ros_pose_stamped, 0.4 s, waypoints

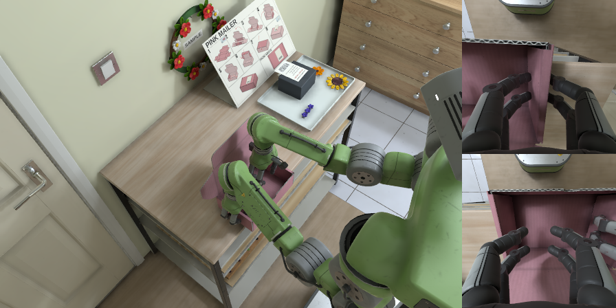R 522 -43 88, 1 1 -100, -1 100 1, 35, tips 18 -25 148, 18 26 148, -18 23 147, -18 -24 147. L 514 111 40, 4 0 -100, -1 100 0, 19, tips 19 16 145, 18 -19 145, -18 -19 146, -18 15 146. Base. Camera 71 532 1265, 41 -40 -82, -77 -63 -8
right_pose: {position: {x: 0.5216, y: -0.0434, z: 0.0877}, orientation: {x: -0.005, y: 1.000, z: 0.003, w: 0.003}}
right_gripper: {position: 0.0352}
right_thumb: {thumb_x: 0.0181, thumb_y: -0.0247, thumb_z: 0.1476}
right_index: {index_x: 0.0184, index_y: 0.0264, index_z: 0.1479}
right_middle: {middle_x: -0.0184, middle_y: 0.0231, middle_z: 0.1466}
right_ring: {ring_x: -0.0184, ring_y: -0.0243, ring_z: 0.1471}
left_pose: {position: {x: 0.5143, y: 0.1105, z: 0.0395}, orientation: {x: -0.006, y: 1.000, z: -0.001, w: 0.018}}
left_gripper: {position: 0.0191}
left_thumb: {thumb_x: 0.0186, thumb_y: 0.0160, thumb_z: 0.1453}
left_index: {index_x: 0.0184, index_y: -0.0192, index_z: 0.1454}
left_middle: {middle_x: -0.0184, middle_y: -0.0193, middle_z: 0.1456}
left_ring: {ring_x: -0.0184, ring_y: 0.0152, ring_z: 0.1455}
base: {forward: 0.0000, left: 0.0000, turn_left: 0.000}

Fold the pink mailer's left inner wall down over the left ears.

right_pose: {position: {x: 0.5332, y: -0.1143, z: 0.1206}, orientation: {x: -0.002, y: 1.000, z: 0.003, w: 0.007}}
right_gripper: {position: 0.0307}
right_thumb: {thumb_x: 0.0179, thumb_y: -0.0243, thumb_z: 0.1476}
right_index: {index_x: 0.0184, index_y: 0.0234, index_z: 0.1470}
right_middle: {middle_x: -0.0184, middle_y: 0.0231, middle_z: 0.1464}
right_ring: {ring_x: -0.0184, ring_y: -0.0237, ring_z: 0.1470}
left_pose: {position: {x: 0.5364, y: 0.1133, z: 0.0397}, orientation: {x: -0.006, y: 1.000, z: -0.001, w: 0.018}}
left_gripper: {position: 0.0000}
left_thumb: {thumb_x: 0.0186, thumb_y: -0.0115, thumb_z: 0.1306}
left_index: {index_x: 0.0184, index_y: 0.0184, index_z: 0.1248}
left_middle: {middle_x: -0.0184, middle_y: 0.0192, middle_z: 0.1237}
left_ring: {ring_x: -0.0184, ring_y: -0.0239, ring_z: 0.1214}
base: {forward: 0.0000, left: -0.0001, turn_left: 0.000}
